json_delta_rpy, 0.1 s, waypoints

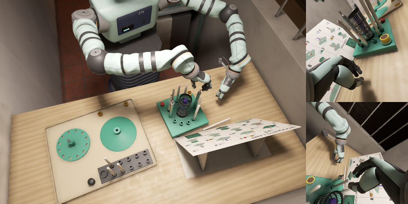R 594 60 256, 0 -1 -100, 62 78 -1, 22, tips 13 22 104, 20 57 106, 6 57 105. L 598 224 67, -3 -2 -100, -60 80 0, 8, tips 13 -31 103, 20 -50 104, 5 -52 104. Base. Camera 905 -325 1000, -41 22 -89, 49 87 -1

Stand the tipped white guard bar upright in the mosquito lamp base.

{"right": {"position": {"x": -34.7, "y": -16.7, "z": 14.2}, "rotation": {"roll": 0.0, "pitch": 0.0, "yaw": -4.3}, "grip": 0.26, "thumb": {"thumb_x": 0.1, "thumb_y": -0.3, "thumb_z": 0.0}, "middle": {"middle_x": 0.0, "middle_y": 0.1, "middle_z": 0.0}}, "left": {"position": {"x": 23.6, "y": 1.3, "z": 7.5}, "rotation": {"roll": 0.0, "pitch": 0.1, "yaw": 11.0}, "grip": 0.21, "thumb": {"thumb_x": -0.8, "thumb_y": 7.0, "thumb_z": 1.8}, "index": {"index_x": -0.1, "index_y": -4.3, "index_z": 1.8}, "middle": {"middle_x": 0.0, "middle_y": -1.8, "middle_z": 1.9}}, "base": {"forward": 0.2, "left": 0.7, "turn_left": 0.0}}
